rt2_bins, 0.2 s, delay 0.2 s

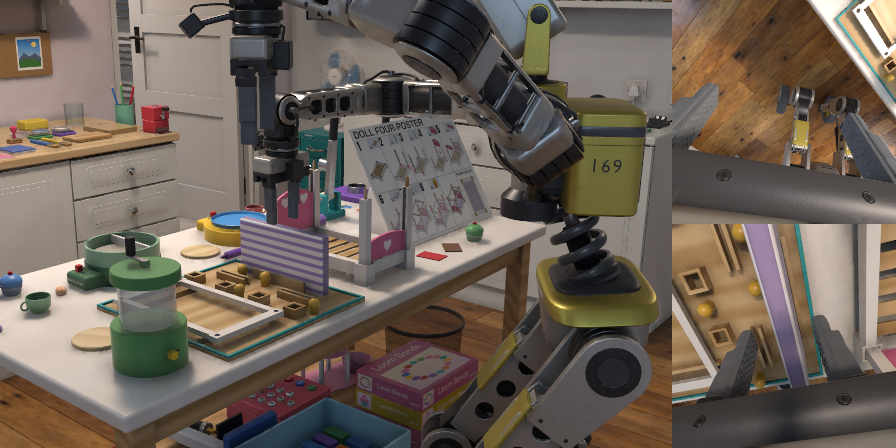R 484 -197 149, 0 0 -100, -55 -83 0, 50. L 427 283 400, 0 0 -100, 0 -100 0, 110. Base. Camera 199 1369 580, 11 -96 -27, -99 -11 0

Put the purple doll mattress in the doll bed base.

0 128 129 116 127 128 128 139 128 128 128 128 128 128 0 128 128 128
